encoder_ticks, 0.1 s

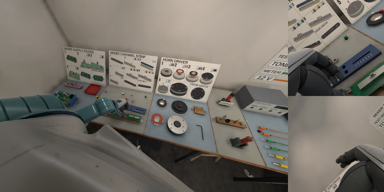R joints 9 44 20 106 121 -59 36, 439 -300 449, 0 100 10, 100 0 2, 96, tips 15 -12 123, 21 106 124, 4 106 125. L joints -32 39 4 133 10 -63 51, 303 346 76, 3 -8 -100, -94 -35 0, 20, tips 15 -29 125, 24 -64 125, 7 -64 125. Torso joints 429. Base. Head 35 50. Camera 97 45 641, 53 37 -77, 57 -82 0
2155,2547,2277,3251,3428,1379,2462,96,15,-12,123,21,106,124,4,106,125,1689,2497,2090,3556,2160,1328,2628,20,15,-29,125,24,-64,125,7,-64,125,429,0,0,2048,2446,2616

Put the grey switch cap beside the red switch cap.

2155,2547,2277,3251,3428,1379,2462,96,15,-12,123,21,106,124,4,106,125,1683,2488,2101,3568,2131,1338,2632,24,15,-26,124,24,-67,125,7,-68,125,429,0,0,2048,2447,2617
